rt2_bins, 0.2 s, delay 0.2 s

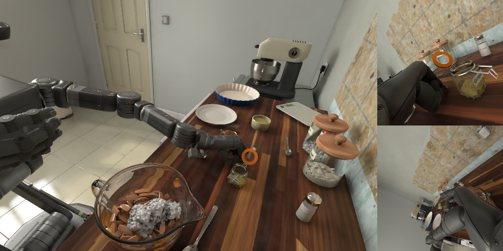R 485 -193 1252, 12 99 7, 99 -11 -12, 96, tips 15 -12 123, 21 106 124, 4 106 125, -13 107 122, -28 104 102. L 859 151 927, 65 -1 -76, -74 -25 -63, 0, tips 21 -44 80, 18 -47 124, 6 -44 74, -10 -40 66, -22 -39 60. Camera 767 -375 1385, -16 83 -54, 97 22 5

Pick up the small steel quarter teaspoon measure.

0 128 128 128 128 128 128 0 128 128 128 128 128 128 128 128 128 128 128 128 128 128 128 125 127 128 129 132 119 255 128 128 128 127 127 129 128 128 128 128 128 128 128 128 128
